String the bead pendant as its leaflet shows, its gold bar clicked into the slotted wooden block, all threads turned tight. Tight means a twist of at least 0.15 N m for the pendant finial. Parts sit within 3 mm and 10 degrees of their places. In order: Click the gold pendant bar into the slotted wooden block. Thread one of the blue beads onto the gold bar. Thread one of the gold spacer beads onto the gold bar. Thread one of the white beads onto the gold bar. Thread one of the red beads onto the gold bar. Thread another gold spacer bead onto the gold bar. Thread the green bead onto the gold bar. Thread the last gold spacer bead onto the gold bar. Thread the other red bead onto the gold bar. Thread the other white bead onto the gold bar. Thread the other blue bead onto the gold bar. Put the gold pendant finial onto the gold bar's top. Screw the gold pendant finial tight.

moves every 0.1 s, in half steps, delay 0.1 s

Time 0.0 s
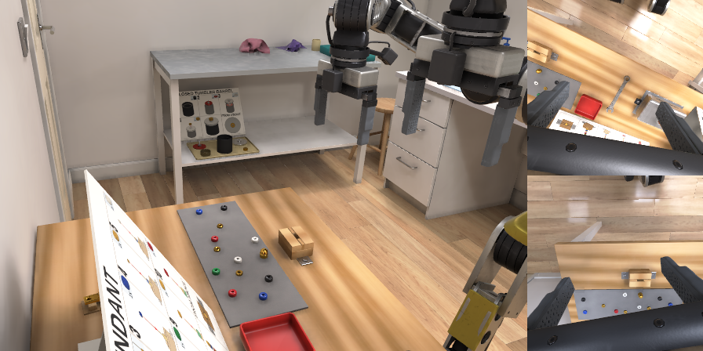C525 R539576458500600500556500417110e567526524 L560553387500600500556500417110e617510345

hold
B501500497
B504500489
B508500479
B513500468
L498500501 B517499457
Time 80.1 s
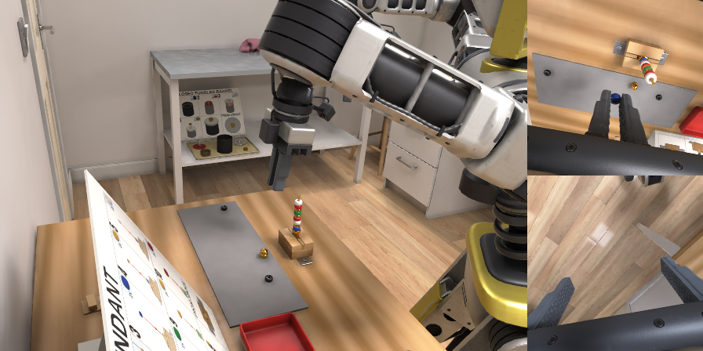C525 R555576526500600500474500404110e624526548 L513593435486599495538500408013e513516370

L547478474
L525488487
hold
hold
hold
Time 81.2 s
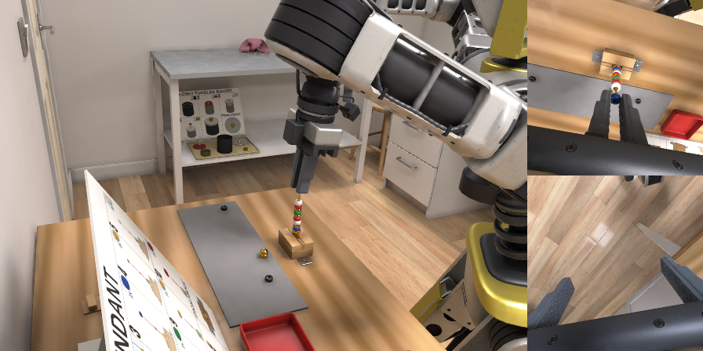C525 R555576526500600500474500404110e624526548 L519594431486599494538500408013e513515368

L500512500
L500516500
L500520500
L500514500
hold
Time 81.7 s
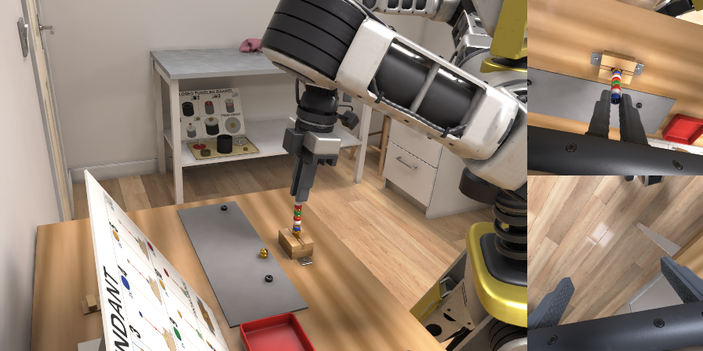C525 R555576526500600500474500404110e624526548 L519598432486599494538500408013e512517369

hold
L500502500500500500511
hold
hold
hold
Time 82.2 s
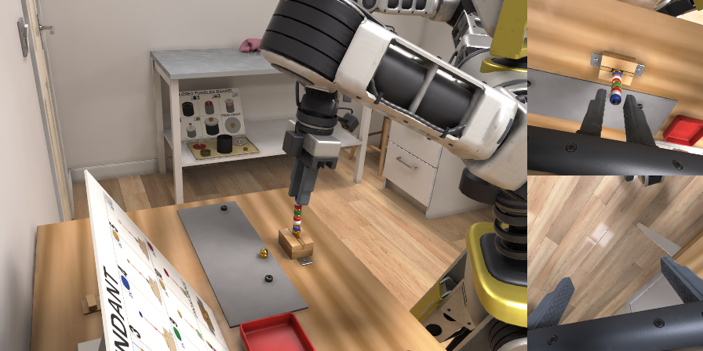C525 R555576526500600500474500404110e624526548 L519598432486599494538500408024e512517369

L493492496
L478480490
L466476485501494498500
L460484482503482497500
L466504483505472495500e501506475
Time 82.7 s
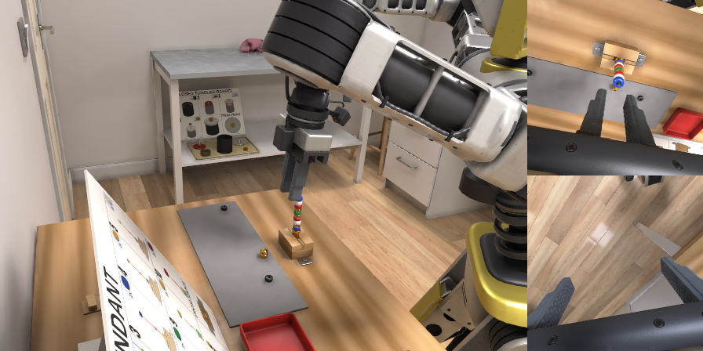C525 R555576526500600500474500404110e624526548 L512594429488599495543500410024e513517364

L480526487507464494500e497512482
L491540492509462493500e493522490
L493548491508460491500e491526490
L488558489506462492500
L482568487504466493500
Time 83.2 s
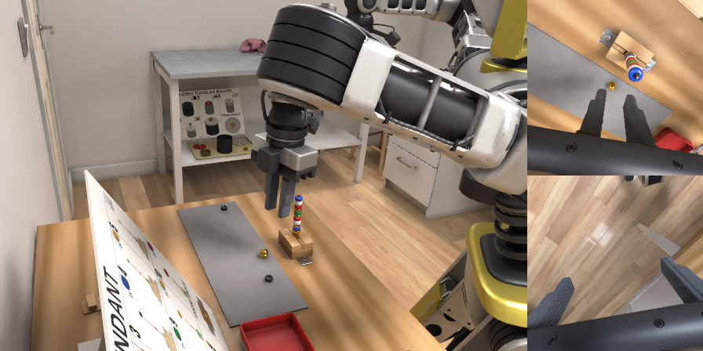C525 R555576526500600500474500404110e624526548 L508605426496600498572501430024e511523360

L479568485503476495500
L482554487501488498500
L487534491502496499500
L493514496
hold
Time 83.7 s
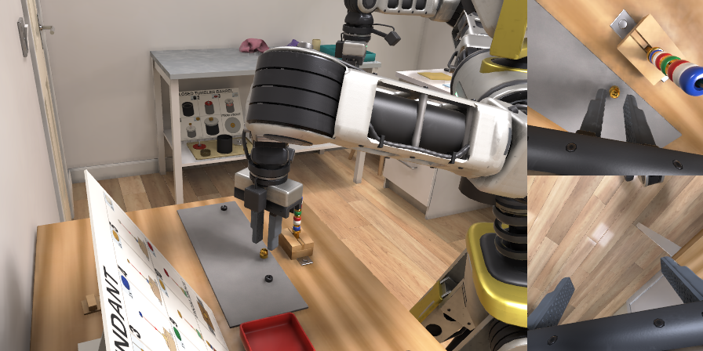C525 R555576526500600500474500404110e624526548 L504617423499600499579500439024e509530359

hold
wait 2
L501512502
L501526502
L500530500
L499526498
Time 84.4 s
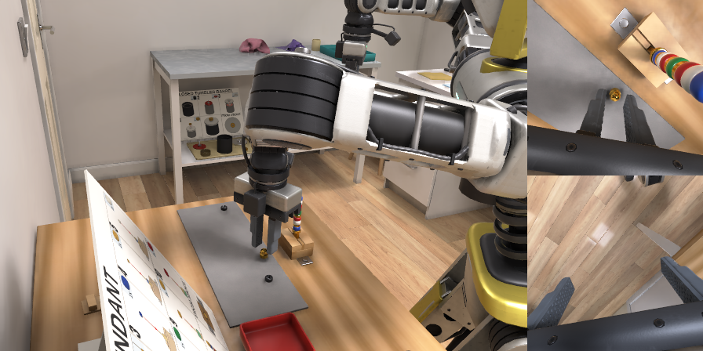C525 R555576526500600500474500404110e624526548 L504620423499600500579500439024e508533360

L500516500
hold
L500500500
L500500500500500500477
hold
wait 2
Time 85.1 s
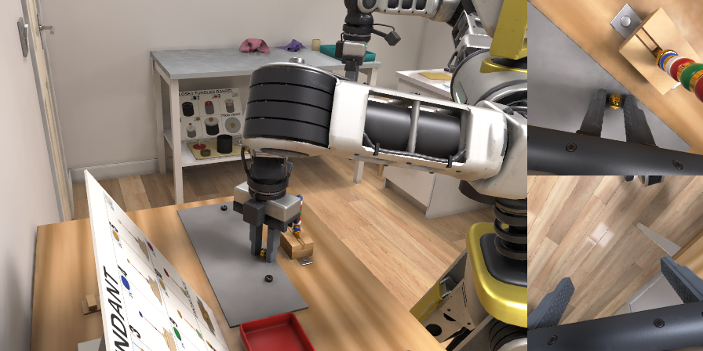C525 R555576526500600500474500404110e624526548 L504623423499600499579500439024e507534360

hold
hold
hold
hold
L502478499e504482501
L502456501
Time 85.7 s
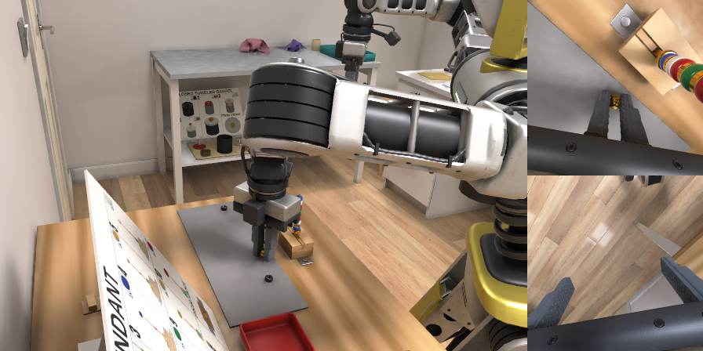C525 R555576526500600500474500404110e624526548 L504622423499600499579500439014e508532360

L507430504500496500500
L513412509500492500500
L518404512500490500500
L525406514500490500500e521448500
L540418522499490498500
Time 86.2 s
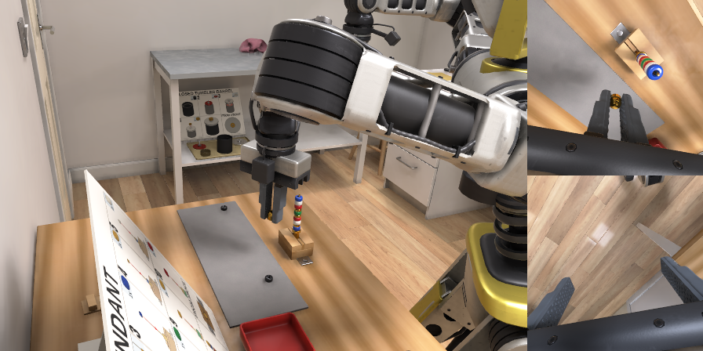C525 R555576526500600500474500404110e624526548 L508599426499600500583501444014e512521357

L550434529498492499500
L548462528498494501500
L540488524500498500500
L523500514
hold
